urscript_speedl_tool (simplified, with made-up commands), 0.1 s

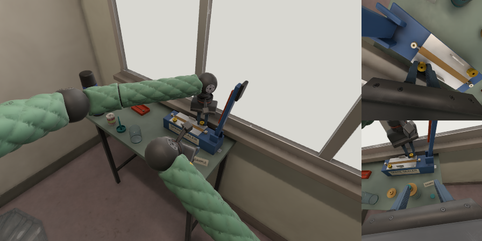R 33 529 477, 37 62 69, 88 0 -48, 62. L 109 611 703, 0 100 0, -96 0 27, 21. Camera 1408, 1 65 76, 100 -1 0

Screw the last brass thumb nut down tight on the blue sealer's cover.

right: speedl(in_tool([0.000, 0.000, 0.000, 0.00, 0.00, 0.00]), a=5)
right: rq_move(112)
left: speedl(in_tool([0.000, 0.001, 0.000, 0.03, -0.01, 2.13]), a=5)
left: rq_move(255)
